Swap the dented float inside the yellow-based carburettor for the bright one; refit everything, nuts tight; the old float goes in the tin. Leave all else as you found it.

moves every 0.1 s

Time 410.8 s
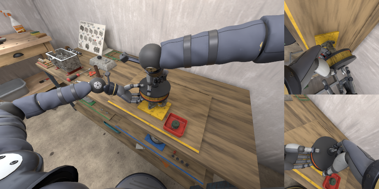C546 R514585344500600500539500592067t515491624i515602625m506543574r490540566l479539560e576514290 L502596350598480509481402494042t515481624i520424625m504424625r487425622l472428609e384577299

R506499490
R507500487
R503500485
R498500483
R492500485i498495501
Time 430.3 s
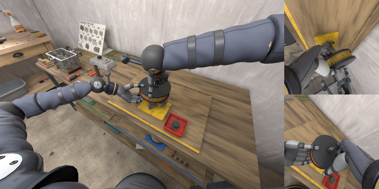C546 R515585341500600500538500593068t515491624i518604625m506543574r490540566l479539560e578513289 L502596350598480509481402494042t515481624i521424626m504424625r487425622l472428609e385577299

R504500483i497499500
R499500483i496498500
R497500487
R497500490i495492502 Li499513497r500503499
R497500492i495489503
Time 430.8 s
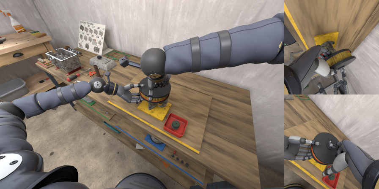C546 R514584336500600501538499593070t515491624i517610622m506543574r490540566l479539560e579512287 L502596350598481509481402495042t515481624i521424625m504425625r487426622l472428609e385577298

R497501493i495487504
R497501493i495486504
Ri496484504 Lr500502500
Ri497483505
Ri497481505
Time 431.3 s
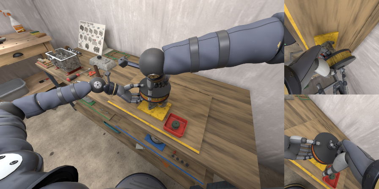C546 R514584336500600501538499592070t515491624i514610622m506543574r490540566l479539560e578512288 L502596350598480509481402494042t515481624i520424625m504425625r487425622l472428609e385577298

Ri498480505
Ri498478505
Ri499478505
Ri499477505 Lt500478495
Ri499477505
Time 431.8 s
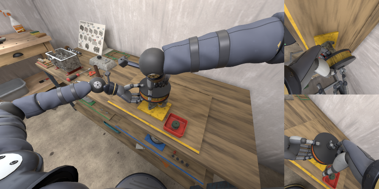C546 R514584336500600501538499592069t515491624i514607623m506543574r490540566l479539560e578512288 L502596350598480509481402495042t514481624i520424625m504425625r487425622l471428609e384577298

Ri499476505
Ri499475505
Ri500475505
Ri500475505
R498502492i500474505 Ll499500500
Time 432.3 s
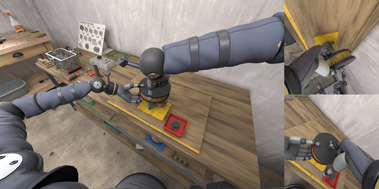C546 R514584336500600501538499592068t515491624i514605624m506543574r490540566l479539560e578512287 L502596350598480509481402495042t514481624i520424625m504425625r487425622l471428609e384577298

Ri500474505 Li501512498
hold
hold
Ll501500500
hold
Li500512498
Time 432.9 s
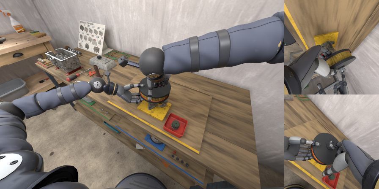C546 R514584336500600501538498592068t515491624i515604624m506543574r490540566l479539560e578512287 L502596350598480509481402495042t515481624i521424625m504425625r487425622l471428609e384577298

Ri499474505 Ll501501500
hold
hold
Ll500501500
hold
